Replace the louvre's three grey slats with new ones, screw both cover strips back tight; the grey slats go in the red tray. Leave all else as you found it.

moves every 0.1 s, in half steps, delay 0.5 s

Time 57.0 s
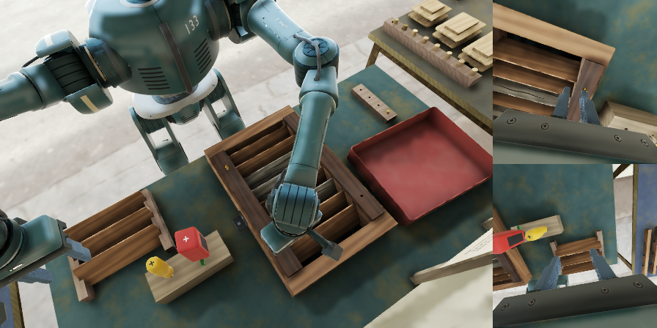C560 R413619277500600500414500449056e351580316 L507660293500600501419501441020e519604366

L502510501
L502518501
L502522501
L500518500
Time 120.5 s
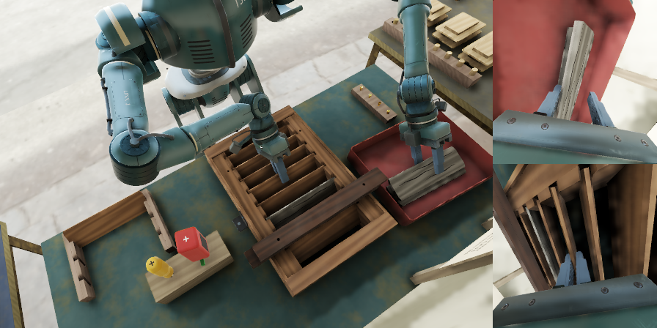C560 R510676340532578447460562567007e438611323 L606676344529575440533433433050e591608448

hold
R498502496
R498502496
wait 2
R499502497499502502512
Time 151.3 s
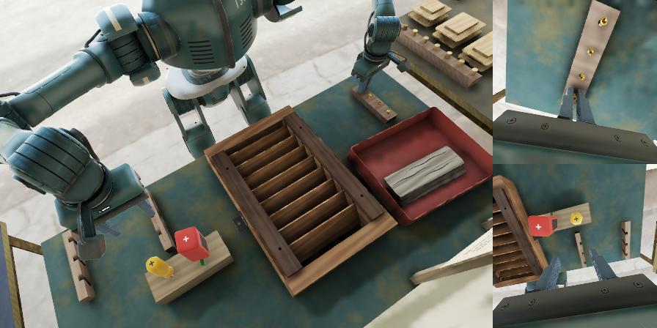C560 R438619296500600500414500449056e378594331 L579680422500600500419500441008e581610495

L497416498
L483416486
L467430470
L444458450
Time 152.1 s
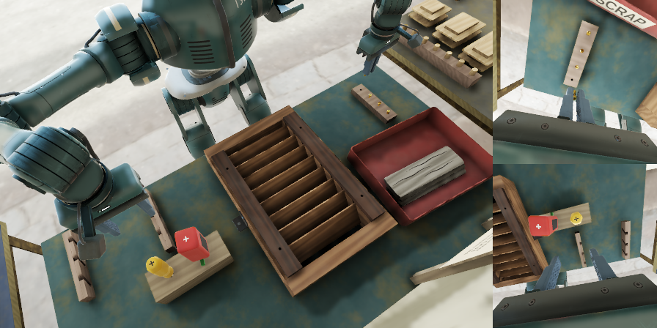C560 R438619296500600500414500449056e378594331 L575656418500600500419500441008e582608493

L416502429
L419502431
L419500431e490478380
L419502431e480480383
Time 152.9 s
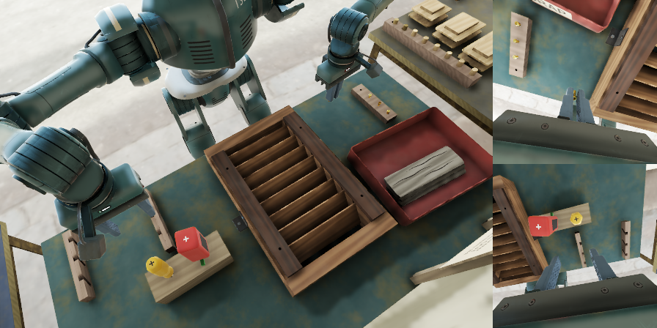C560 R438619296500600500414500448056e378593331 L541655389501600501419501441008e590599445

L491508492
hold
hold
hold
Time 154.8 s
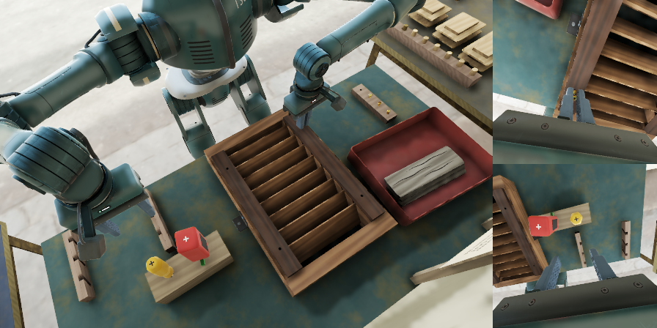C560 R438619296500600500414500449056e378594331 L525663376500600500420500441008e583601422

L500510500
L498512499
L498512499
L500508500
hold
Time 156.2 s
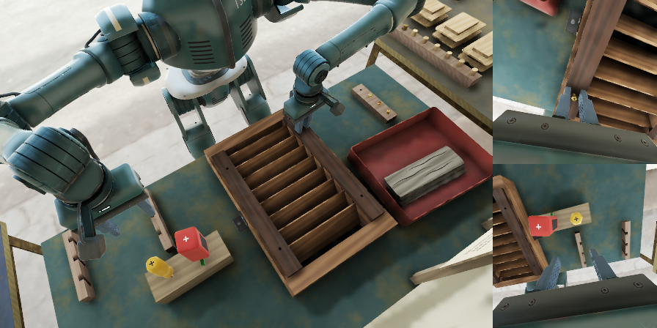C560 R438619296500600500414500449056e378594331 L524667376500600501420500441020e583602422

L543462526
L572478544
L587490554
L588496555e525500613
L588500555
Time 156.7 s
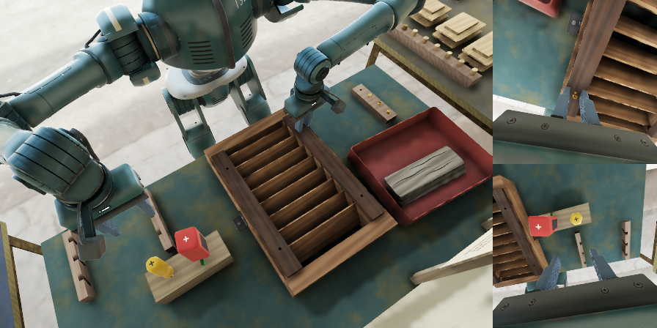C560 R438619296500600500414500449056e378594331 L525664377500600501420500441020e584602422

L588502555501500498500
L588508555
L588514555
L585528553
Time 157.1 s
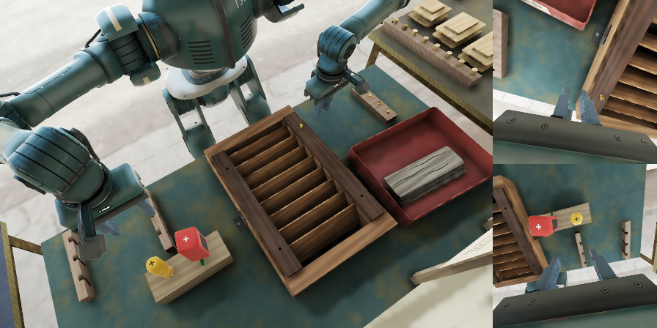C560 R438619296500600500414500448056e378594331 L543659387499600500420499441020e590600446

L580540549
L577548547
L571550545
L556544535
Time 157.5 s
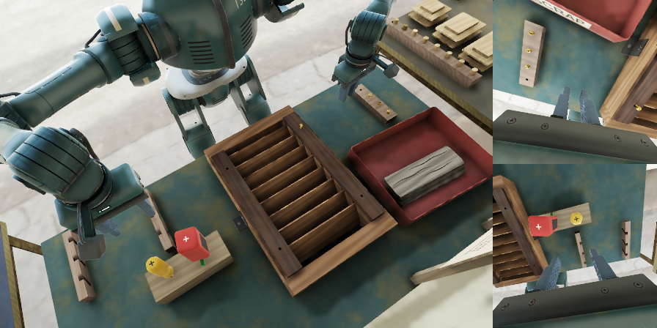C560 R438619296500600500414500449056e378594331 L562661399499600500419499441020e590604469

L539532524
L521516512
hold
hold
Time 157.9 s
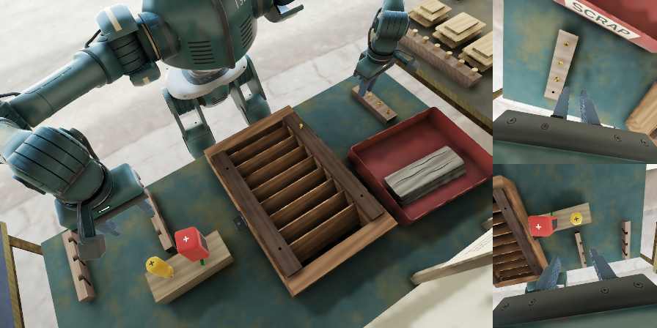C560 R438619296500600500414500449056e378594331 L578670410499600500419500441020e586608484

hold
L500500500
hold
hold
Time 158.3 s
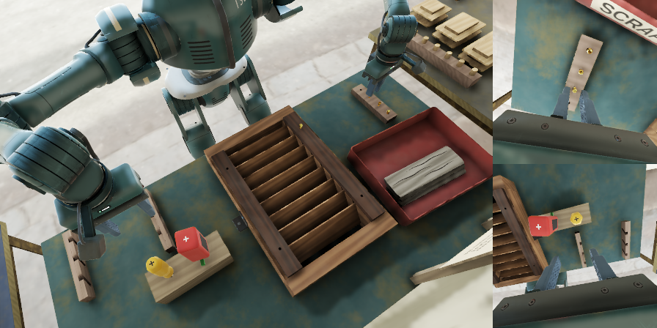C560 R438619296500600500414500449056e378594331 L584675413500600500420500441020e585609488

L501512498498502499500
L502522497
L502526497500502500500
L501522498
L500512500
hold
L500500500
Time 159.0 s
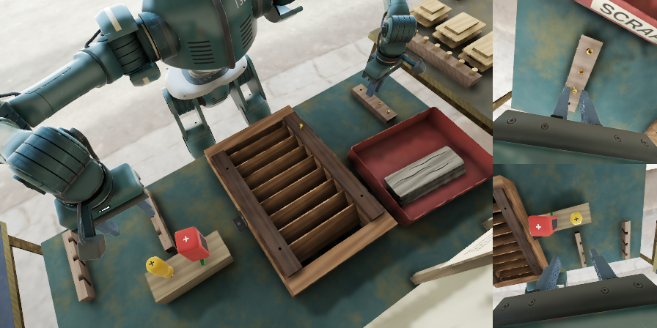C560 R438619296500600500414500449056e378594331 L584676413500600500419500441020e585609487

L500500500500500500480
hold
hold
hold
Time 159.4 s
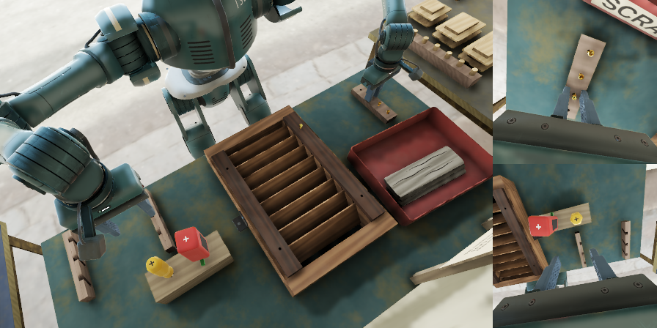C560 R438619296500600500414500449056e378594331 L584680413500600500419500442020e585610486

hold
hold
hold
hold
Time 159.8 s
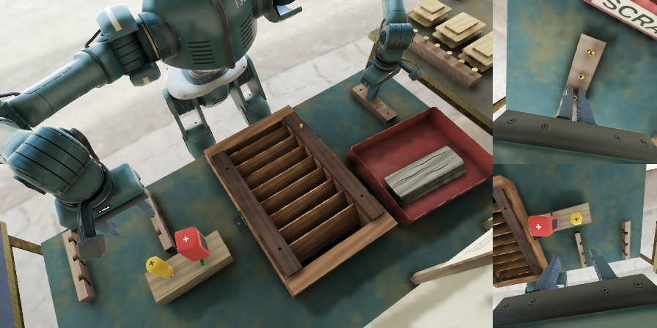C560 R438619296500600500414500449056e378594331 L584680413500600500419500442008e585610486

L500492500
L500482500
L500470500
L500456500
L500432500
L497418498
L482416490
L462426477
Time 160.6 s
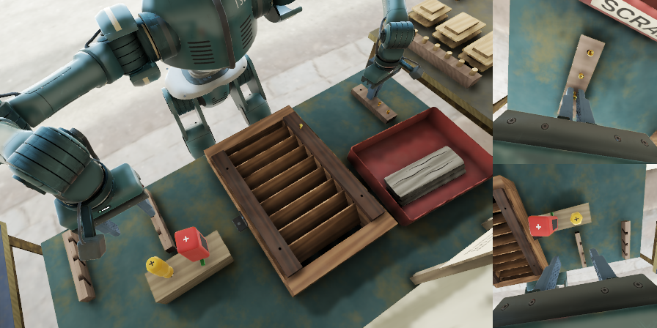C560 R438619296500600500414500449056e378594331 L584678413500600500419500442008e585610487

L436458462e516480451
L417488451e521476432
L407500445
L407502445
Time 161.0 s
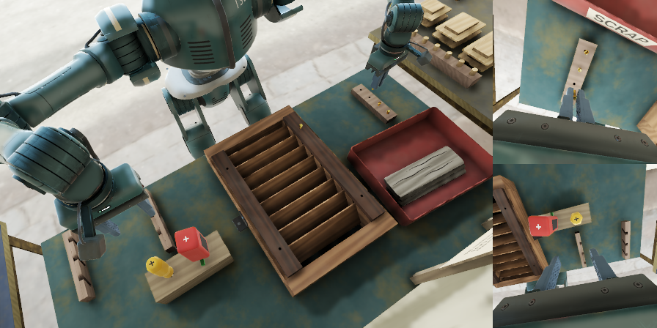C560 R438619296500600500414500449056e378594331 L583662413500600500419500442008e585608487

L405502443
L405500443
L405500443e495478386
L405500443e486480385
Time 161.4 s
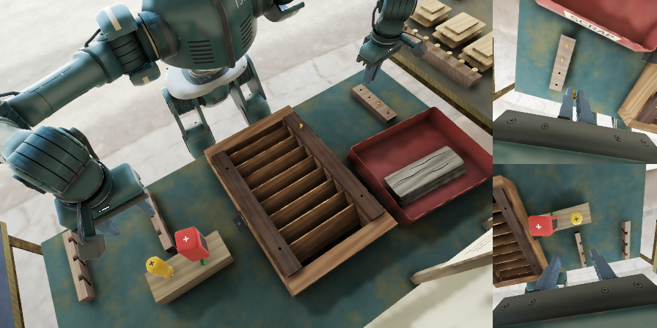C560 R438619296500600500414500449056e378594331 L569655404501600500419501442008e589603473

L405500443e476482382
L407500445e468486389
L407502445e459486393
L405502443
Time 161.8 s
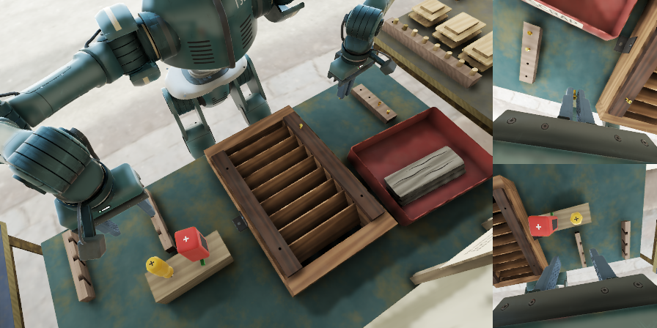C560 R438619296500600500414500449056e378593331 L549655392501600501419501442008e591600450

L405500443
L407500445
L405500443
L407500445
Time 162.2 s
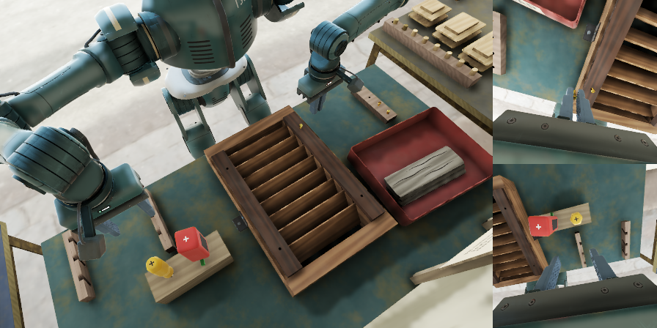C560 R438619296500600500414500449056e378594331 L529655379501600501419501442008e584596425

L407500445
L407500445
L409502446e410496444
L412506448
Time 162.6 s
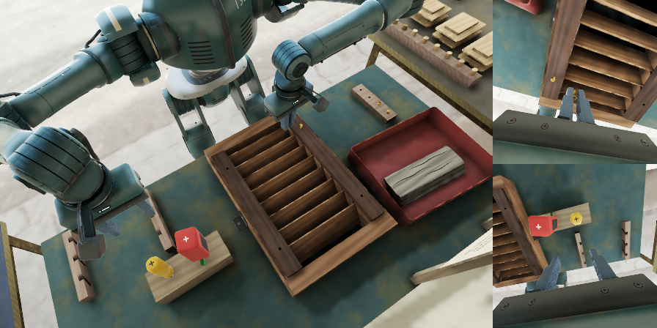C560 R438619296500600500414500449056e379594331 L508655367501600501419501442008e569595403

L435510461
L457514474
L480512484
L491508492
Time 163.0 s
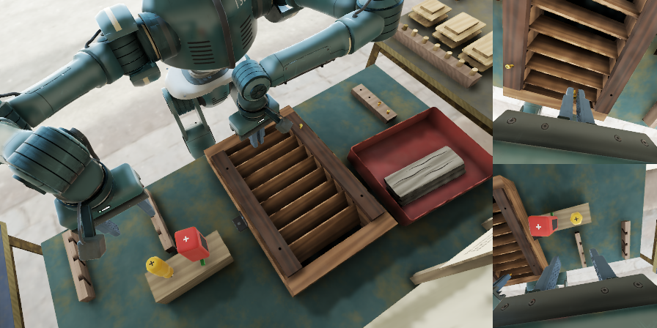C560 R438619296500600500414500449056e379594331 L488655355501600501419501442008e551595389

L497504498
hold
L500500500
hold
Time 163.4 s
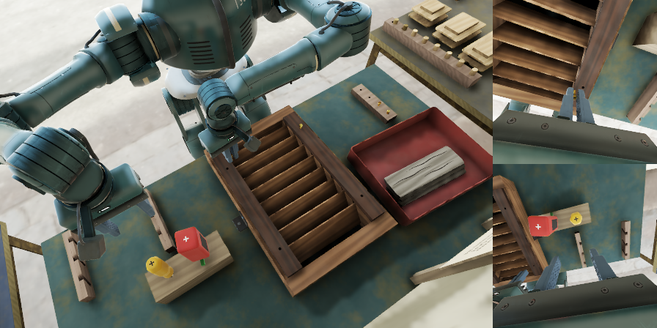C560 R438619296500600500414500449056e379594331 L475658347501600500419501442008e540597384

hold
L493510496
L487520491
L490520491500498500500
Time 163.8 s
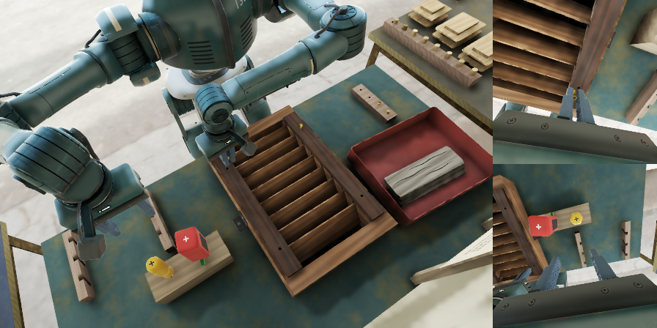C560 R438619296500600500414500449056e378594331 L475658347501600500419501442008e539597384

L499514494
L504512498499500502500
L500510500
L499506502
hold
L500500500
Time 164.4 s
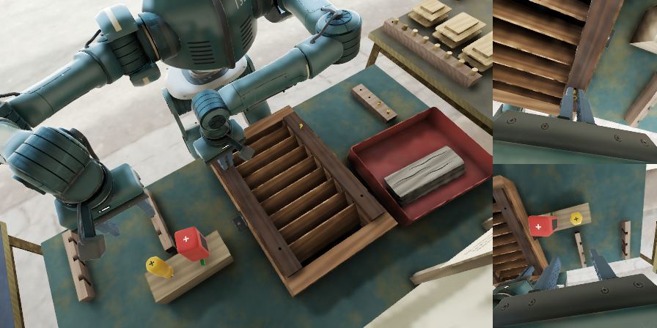C560 R438619296500600500414500449056e378594331 L473662345501600500419501441008e537599383

hold
hold
L500506500
L500510500
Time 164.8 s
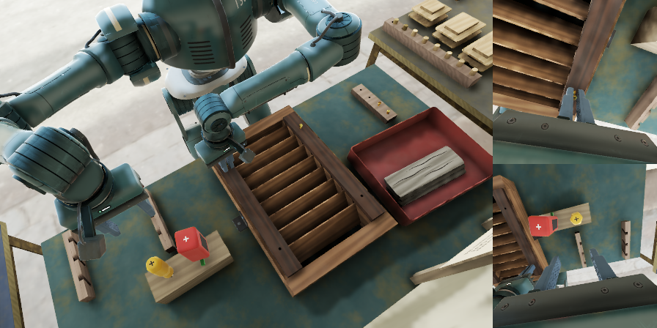C560 R438619296500600500414500449056e378594331 L473663345500600500419500441008e538600383

L501514498
L503512499
L502508501
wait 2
L500504500500500500512
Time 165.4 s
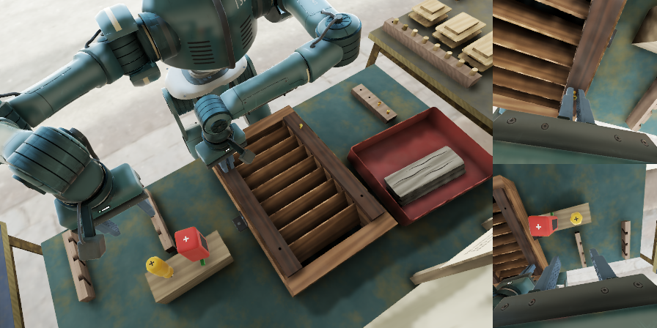C560 R438619296500600500414500449056e378594331 L473665345500600500419500441008e537601382

hold
hold
hold
hold
hold
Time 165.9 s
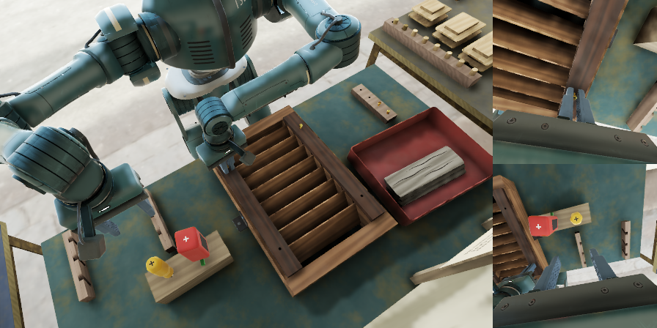C560 R438619296500600500414500449056e378594331 L473666345500600500419500441008e537601382

L508478503
L520458509
L548462525
L577478540
L594492547
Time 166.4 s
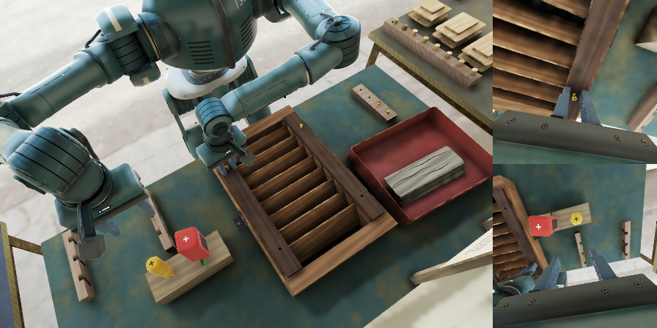C560 R438619296500600500414500449056e378594331 L473666345500600500419500441020e538602382

L597496549
L596500548
L597500549
L597502549
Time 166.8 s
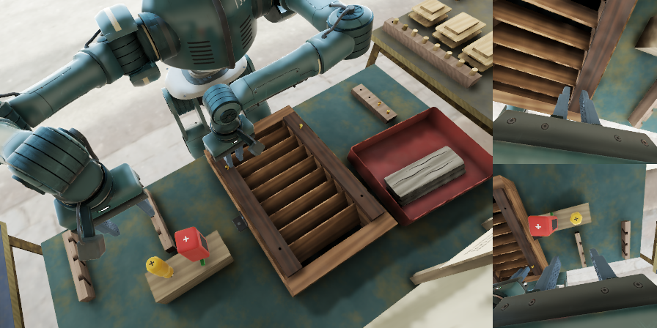C560 R438619296500600500414500449056e378594331 L483659350500600500419500441020e548598387

L597500549e571494581
L596500548
L596500548501500498500
L596502548
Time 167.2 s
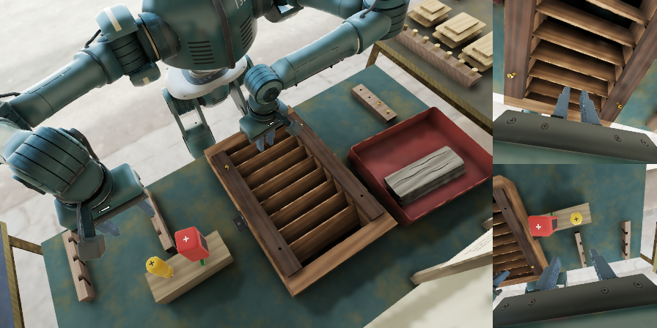C560 R438619296500600500414500449056e378594331 L503659361500600499419499441020e567597401

L597500549
L595500549
L596500548
L596500548e520506603
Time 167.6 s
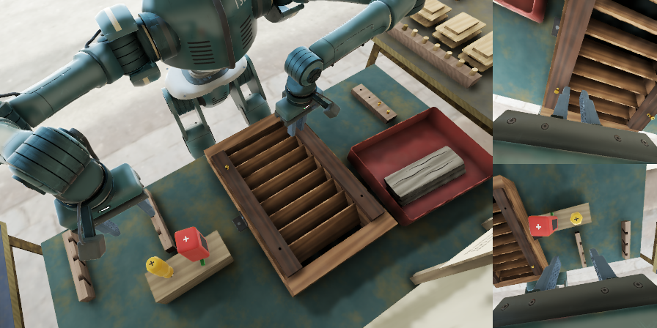C560 R438619296500600500414500449056e378594331 L524659371500600500419499441020e581597419

L597500549
L596504548
L596514548
L594526547
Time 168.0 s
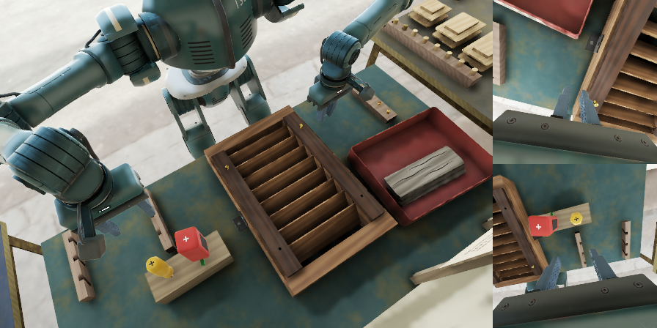C560 R438619296500600500414500449056e378594331 L544659382500600500419499442020e590600442

L590538546
L585548543
L578552538
L561546531
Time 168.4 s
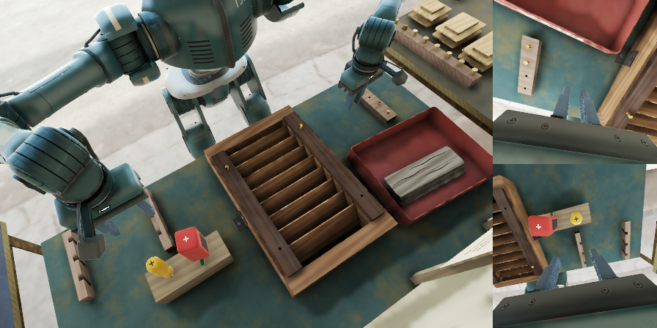C560 R438619296500600500414500449056e378593331 L565660392499600500419499442020e591603463

L541532521
L522516510
hold
L500500500
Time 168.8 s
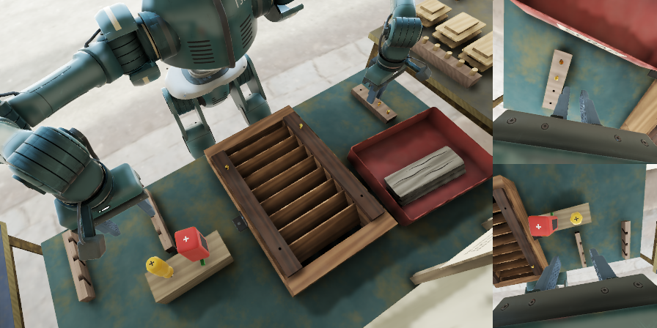C560 R438619296500600500414500449056e378593331 L583670402499600500419499441020e589607476

hold
hold
hold
hold
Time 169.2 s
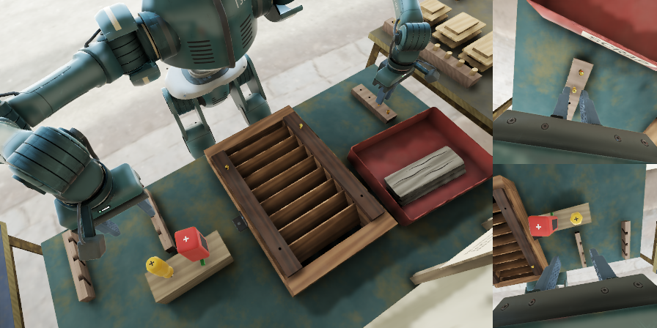C560 R438619296500600500414500449056e378593331 L589674405500600500419500442020e588608479

L499498497
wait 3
L501514498
L501526498501500498500
L501530498
L500524500
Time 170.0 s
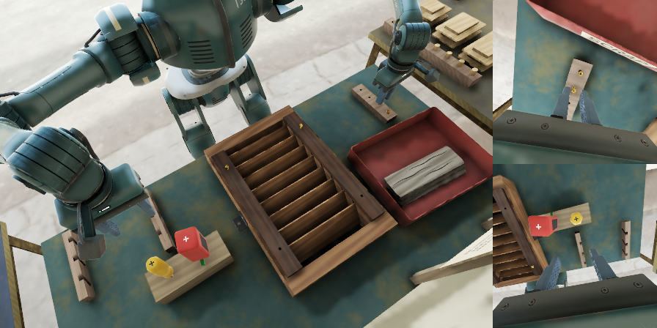C560 R438619296500600500414500449056e378593331 L589674404500600500419500441020e588608479

L500514500
hold
hold
L500500500500500500480
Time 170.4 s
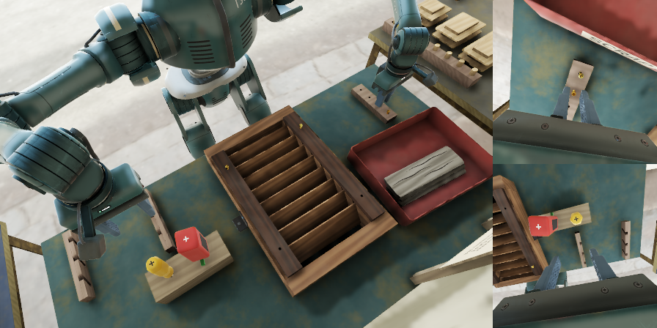C560 R438619296500600500414500449056e378593331 L589678404501600500419501441020e588609478

hold
hold
hold
hold
hold
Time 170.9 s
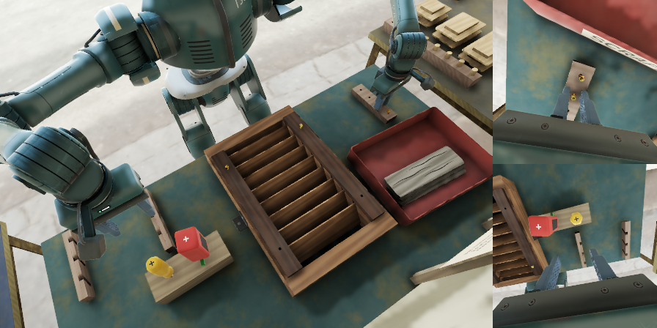C560 R438619296500600500414500449056e378593331 L589680404501600500419501441020e589609477

hold
hold
L500490500
L500480500
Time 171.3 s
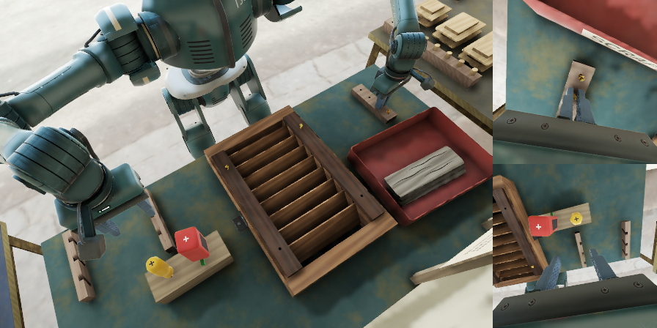C560 R438619296500600500414500449056e378593331 L589680404501600500419501441008e589609477

L500464500
L500450500
L500426500
L500408500e497480505
L500418500
L500440500
L500470500
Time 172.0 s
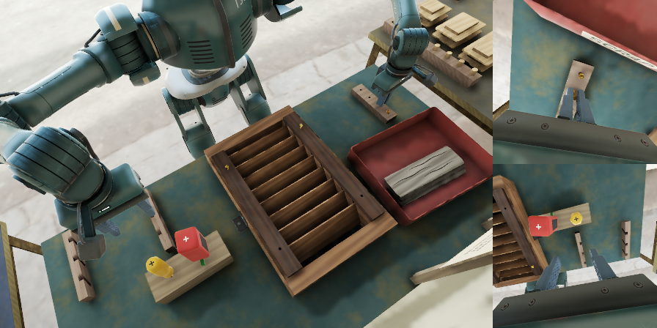C560 R438619296500600500414500449056e378593331 L589674404501600500419501441008e588608478

L500490500
hold
hold
hold
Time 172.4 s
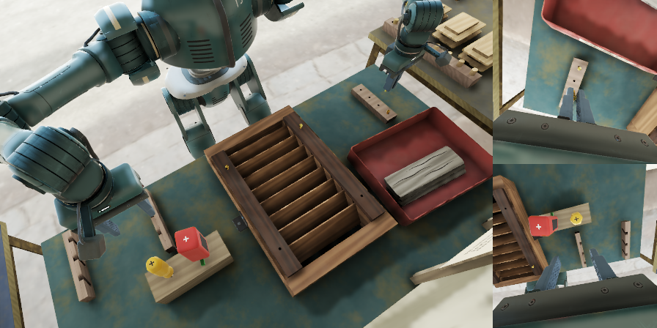C560 R438619296500600500414500448056e378593331 L589659404501600500419500442008e588605479

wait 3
B500498500
B501493500
L500500500 B501486500
B502480500
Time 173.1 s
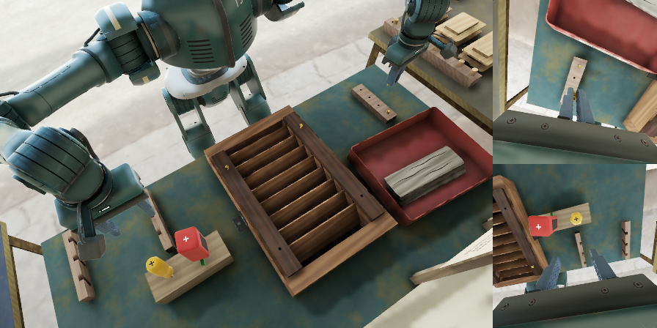C560 R438619296500600500414500449056e378593331 L589655404500600500419501442008e588605479

B503474500
B503470500
B503467500
B503466500
B503466500
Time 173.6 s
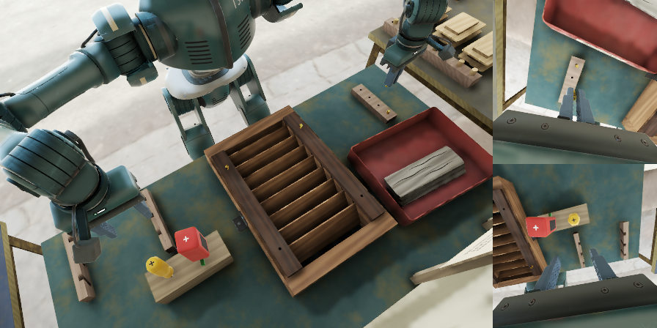C560 R435619294500600500414500449056e374593328 L586655402500600500419500442008e584605476

B503469499
B503474499
B502479500
B501485500
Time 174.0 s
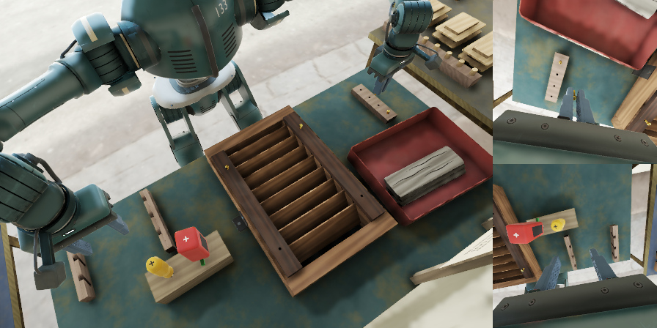C560 R424619286500600500414500449056e363593320 L575655394500600500419501441008e573605468

B501491500
hold
hold
hold
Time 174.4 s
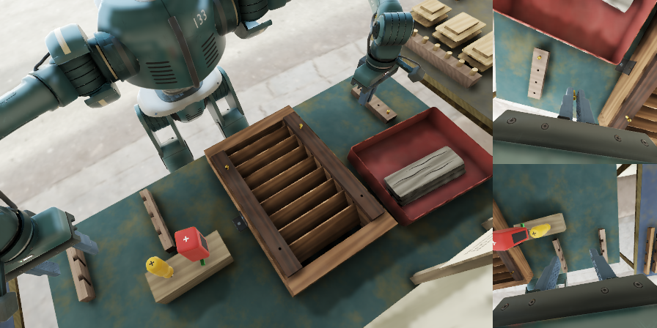C560 R414619278500600500414500449056e353593313 L565655386501600500419501442008e563605461

L500500500
hold
hold
hold
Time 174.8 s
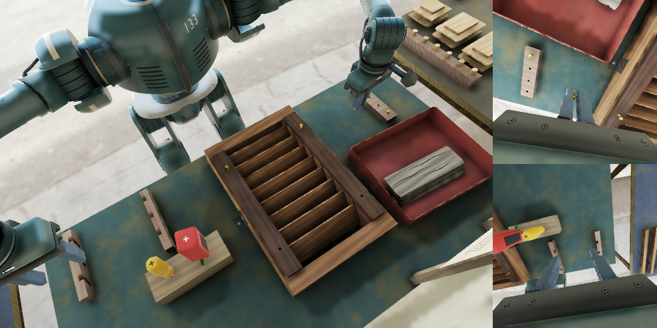C560 R411619276500600500414500449056e351593312 L562655384501600500419501442008e562605459

L486500478
L469500453
L455500427
L447500414
L443500409
